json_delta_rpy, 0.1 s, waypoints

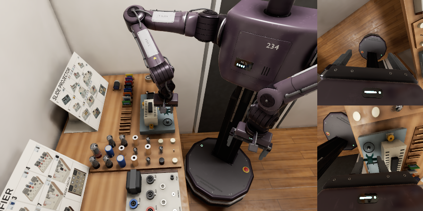R 273 -298 140, -15 -9 -98, 55 -83 -1, 41. L 309 96 195, -1 0 -100, 8 -100 0, 110. Base. Camera 800 76 864, -54 -43 -73, -59 81 -4

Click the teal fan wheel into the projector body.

{"right": {"position": {"x": -1.6, "y": 2.2, "z": -37.2}, "rotation": {"roll": 0.1, "pitch": -0.4, "yaw": 0.0}, "grip": 0.27}, "left": {"position": {"x": -5.4, "y": 0.9, "z": 1.8}, "rotation": {"roll": -0.1, "pitch": -0.3, "yaw": -0.9}}, "base": {"forward": -0.6, "left": 0.1, "turn_left": 0.0}}
